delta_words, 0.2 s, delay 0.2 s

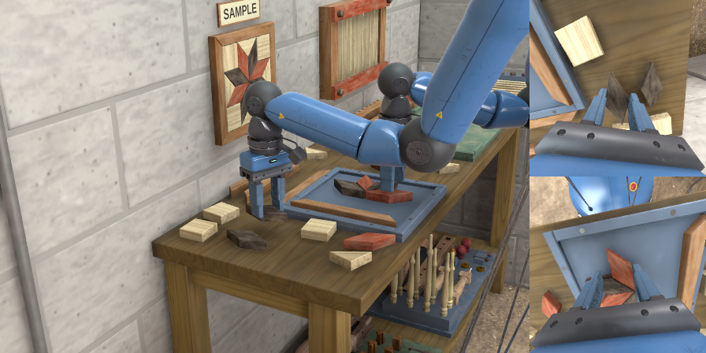R 261 524 1313, 0 100 0, -53 0 -85, 54. L -15 524 1194, 0 100 0, -83 0 -55, 39. Base. Camera 580, -1 36 93, 100 4 0

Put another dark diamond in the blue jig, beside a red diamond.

R right 7 up 11 away 82 ccw 4 L right 91 up 18 away 27 cw 7 close 4 B500500500
